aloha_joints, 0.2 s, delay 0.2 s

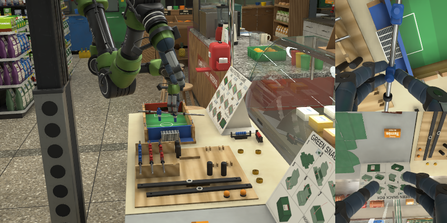R joints 64 27 121 0 -104 -150, 345 -665 1306, 35 2 -94, -6 100 0, 36, tips 0 -27 145, 12 26 147, -12 26 147. L joints -28 -7 104 -38 -97 -92, 403 117 964, -1 -4 -100, 43 90 -5, 8, tips 0 12 145, 12 -14 146, -12 -14 147. Torso joints 823. Base. Camera 234 -1723 1559, 7 95 -31, 100 -8 -4
[-0.486, -0.128, 1.817, -0.655, -1.686, -1.601, 0.07, 0.000, 0.012, 0.145, 0.012, -0.014, 0.146, -0.012, -0.014, 0.147, 1.122, 0.467, 2.110, 0.006, -1.808, -2.620, 0.28, 0.000, -0.027, 0.145, 0.012, 0.026, 0.147, -0.012, 0.026, 0.147, 0.823, 0.000, 0.000, 0.000]

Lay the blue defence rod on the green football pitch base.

[-0.214, -0.104, 1.649, -0.643, -1.649, -1.416, 0.00, 0.000, -0.002, 0.138, 0.012, -0.001, 0.141, -0.012, 0.000, 0.142, 1.123, 0.467, 2.108, 0.006, -1.806, -2.620, 0.28, 0.000, -0.027, 0.145, 0.012, 0.026, 0.147, -0.012, 0.026, 0.147, 0.823, 0.000, 0.000, 0.000]
